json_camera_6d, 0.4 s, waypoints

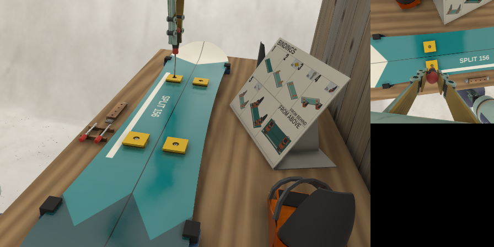R -38 -335 1319, -3 90 43, -42 38 -83, 32. Base. Camera 483, 7 -89 -46
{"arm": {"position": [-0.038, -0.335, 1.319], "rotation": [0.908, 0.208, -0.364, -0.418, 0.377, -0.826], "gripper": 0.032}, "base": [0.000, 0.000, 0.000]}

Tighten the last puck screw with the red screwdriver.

{"arm": {"position": [-0.038, -0.344, 1.314], "rotation": [0.898, 0.217, -0.384, -0.440, 0.372, -0.817], "gripper": 0.024}, "base": [0.000, 0.000, 0.000]}
